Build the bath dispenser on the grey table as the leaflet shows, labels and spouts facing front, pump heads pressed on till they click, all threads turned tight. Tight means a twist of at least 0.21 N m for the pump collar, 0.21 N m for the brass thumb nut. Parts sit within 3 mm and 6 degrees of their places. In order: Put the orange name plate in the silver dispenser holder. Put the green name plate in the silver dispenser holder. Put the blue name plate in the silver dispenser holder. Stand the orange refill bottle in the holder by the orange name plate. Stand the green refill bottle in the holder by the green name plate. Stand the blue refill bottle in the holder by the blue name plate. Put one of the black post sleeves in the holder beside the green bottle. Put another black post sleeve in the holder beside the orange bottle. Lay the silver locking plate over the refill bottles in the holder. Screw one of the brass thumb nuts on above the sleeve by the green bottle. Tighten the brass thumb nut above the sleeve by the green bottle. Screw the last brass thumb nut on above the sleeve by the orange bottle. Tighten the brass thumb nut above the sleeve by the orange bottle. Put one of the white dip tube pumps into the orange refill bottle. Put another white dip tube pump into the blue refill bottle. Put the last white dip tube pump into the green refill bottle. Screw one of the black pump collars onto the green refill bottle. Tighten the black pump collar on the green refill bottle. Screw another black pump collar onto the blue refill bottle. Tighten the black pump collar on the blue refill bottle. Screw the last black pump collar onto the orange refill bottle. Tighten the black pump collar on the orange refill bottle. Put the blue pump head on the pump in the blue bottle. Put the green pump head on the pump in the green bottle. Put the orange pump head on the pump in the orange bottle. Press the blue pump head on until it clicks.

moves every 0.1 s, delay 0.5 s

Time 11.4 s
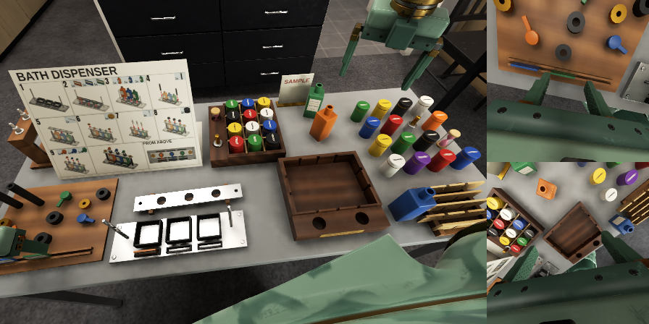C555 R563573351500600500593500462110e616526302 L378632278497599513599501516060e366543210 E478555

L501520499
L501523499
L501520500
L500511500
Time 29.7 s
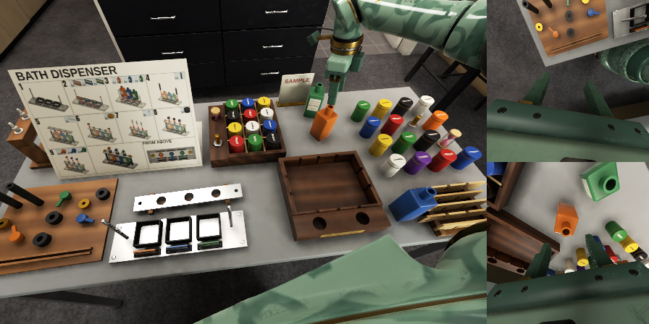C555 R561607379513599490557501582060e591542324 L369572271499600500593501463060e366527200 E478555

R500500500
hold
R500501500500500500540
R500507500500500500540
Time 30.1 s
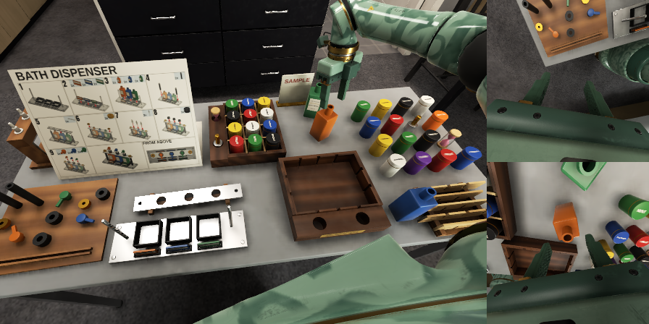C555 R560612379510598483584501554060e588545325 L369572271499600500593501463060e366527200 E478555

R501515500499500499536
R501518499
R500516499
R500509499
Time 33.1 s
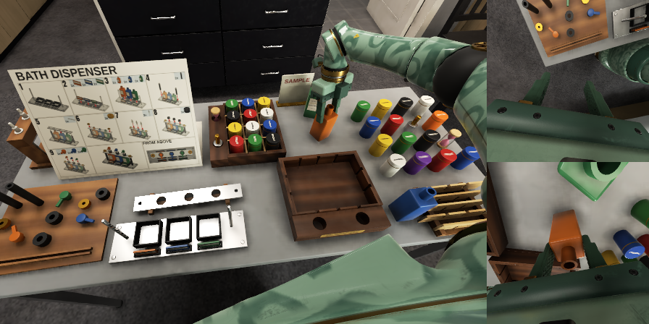C555 R560627379511598482584501554047e584553325 L369572271499600500593501463060e366527200 E478555

R468455477500466500500
R458463471499457500500
R452474467498451500500e495479503
R449481465499448500500
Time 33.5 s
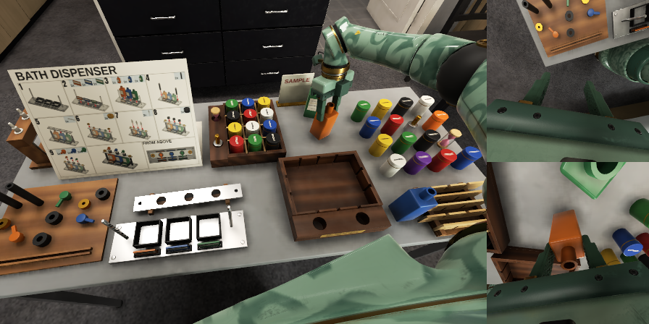C555 R560623379511598483584500555047e585551325 L369572271499600499593501463060e366527200 E478555

R448487465499447500500
R447491465499446500500
R446494465499446500500
R446496465500447500500
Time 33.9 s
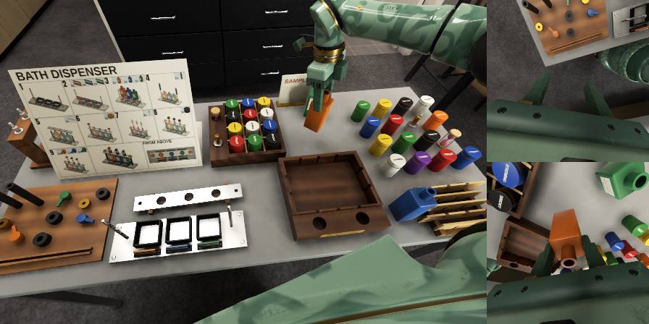C555 R548606370517598490552499586047e589541324 L369572271499600499593501463060e366527200 E478555

R446499465500447500500
R445501464500447500500
R444502464499447500500
R444504463499446500500
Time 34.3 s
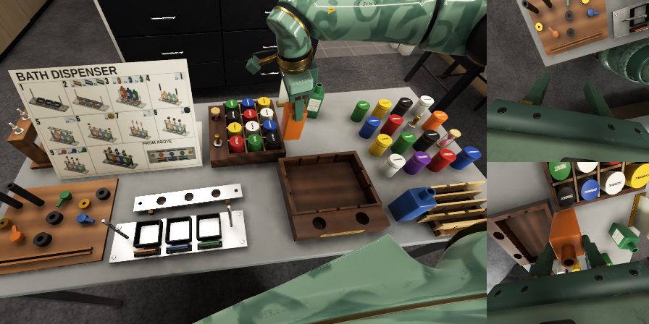C555 R527600355520598505478500598047e583536327 L369572271499600499593501463060e366527200 E478555

R444505463500446501500
R444507462500446501500
R445508461500447500500e457499499
R445509461500447500500
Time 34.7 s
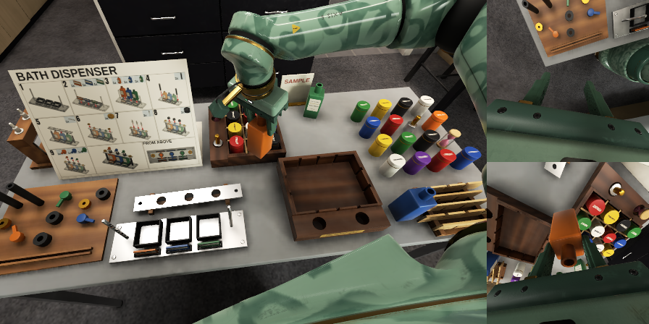C555 R505599341512598518417500555047e570533331 L369572271498600499593501463060e366527200 E478555

R444509461500447501500
R444511460499446501500
R446513460499447501500
R447515460500447501500
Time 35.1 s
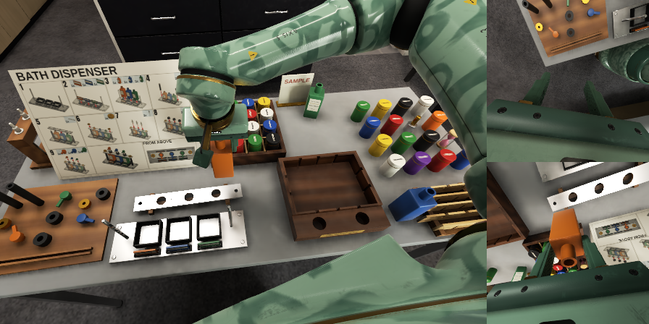C555 R482601325496598521402500481047e553533332 L369572271498600499593501463060e366527200 E478555

R453516465500454501500
R464515473500465501500
R478511483500478501500
R491506492500490501500
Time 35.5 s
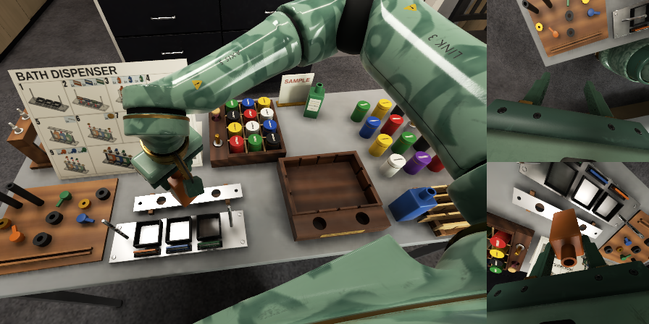C555 R459605308483598513443501418047e533534329 L369572271498600499593501463060e366527200 E478555

hold
hold
hold
R502506498499500500500
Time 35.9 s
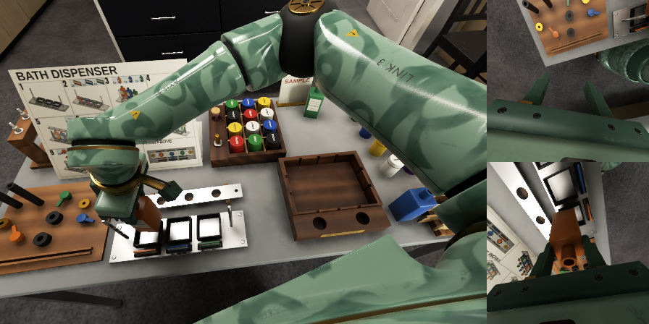C555 R441612294479598500504501400047e517538322 L369572271499600500593501463060e366527200 E478555

R503512497
R503516498499501500500
R501516499
R500515499
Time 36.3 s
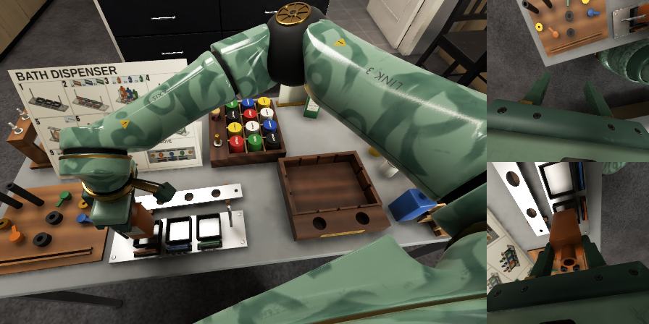C555 R438614292478598498513501401047e514540321 L369572271499600500593501463060e366527200 E478555

R500512499
R501507500
hold
hold
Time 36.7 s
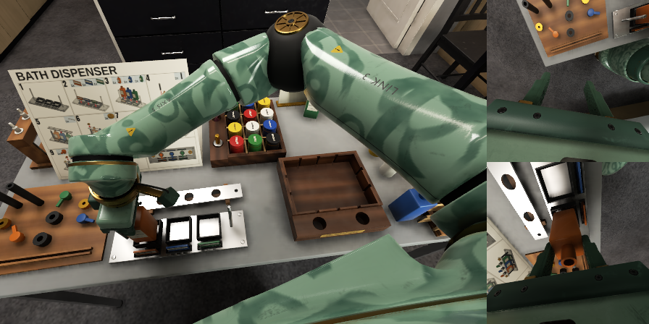C555 R439618291478598497513500401047e515543321 L369572271499600500593501463060e366527200 E478555

hold
R500500500500500500500
hold
hold
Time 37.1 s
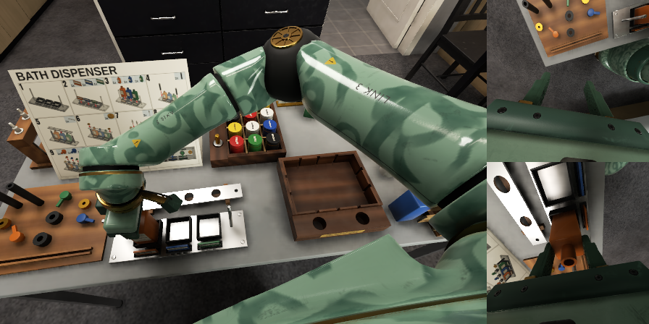C555 R439623291478597496512499401047e514546321 L369572271499600500593501463060e366527200 E478555

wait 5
R500500500500500500512
hold
hold
hold
R501496499
R501485499
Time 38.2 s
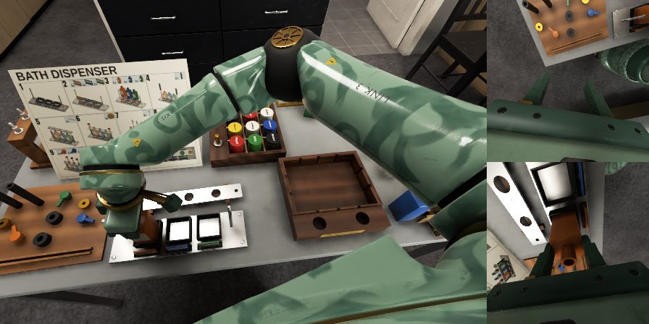C555 R439623291478597496512499401047e514546321 L369572271499600500593501463060e366527200 E478555

R501473501
R504465503501499499500
R510465509501497498500
R525473523500493496500
R540483535500489494500
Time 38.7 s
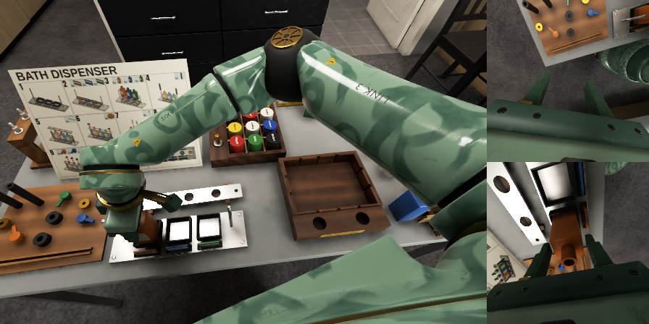C555 R439622291478597496512499401059e514546321 L369572271499600500593501463060e366527200 E478555

R549490543501487493500
R551493545502486493500
R551496545502486492500
R551497545503486492500
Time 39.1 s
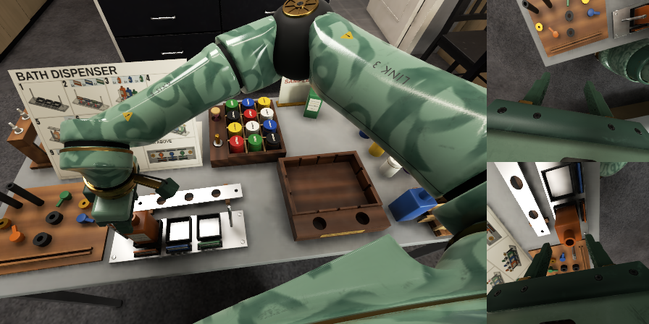C555 R441610293479598497514500401059e517537323 L369572271499600500593501463060e366527200 E478555

R552498546503486493500
R552499546503485493500
R552499547504485493500
R551500547504486493500
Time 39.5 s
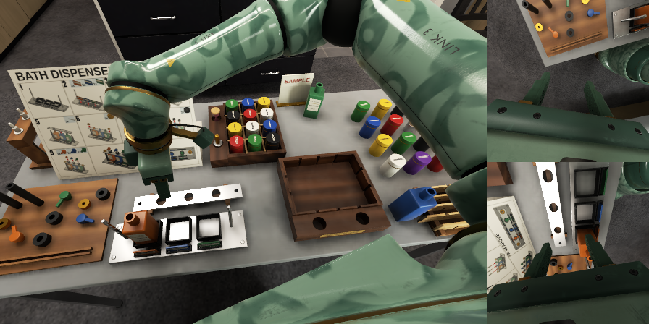C555 R459604310488599496531500405059e533529329 L369572271499600500593501463060e366527200 E478555

R551500547505486493500
R551501547505486493500
R552501547505486494500
R551501547506486494500
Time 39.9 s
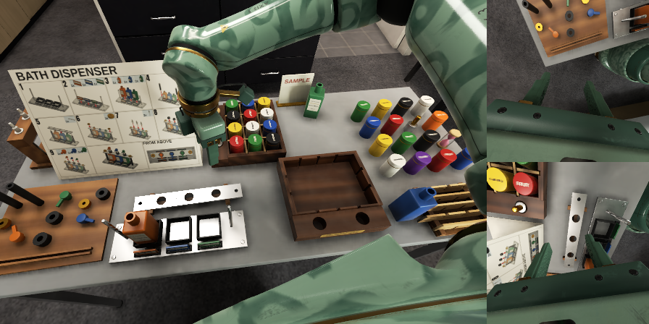C555 R479603329497600499550500414059e549524331 L369572271499600500593501463060e366527200 E478555

R551501547506486494500
R550502548506486495500e526506495
R551503548507486495500e527511495
R550503547507486495500e525515495
